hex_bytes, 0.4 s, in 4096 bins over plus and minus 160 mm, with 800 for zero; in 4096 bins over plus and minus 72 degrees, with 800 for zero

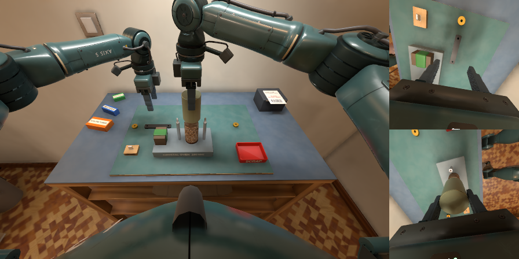R -9 260 374, -1 100 0, 1 0 -100, 59. L -164 339 472, 0 100 0, -1 0 100, 67. Base. Head -1 46. Camera 494, 0 72 69, 100 0 0

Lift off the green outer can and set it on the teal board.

AAD7946E48008008008547AB7CB6F6800800800647800800800800800
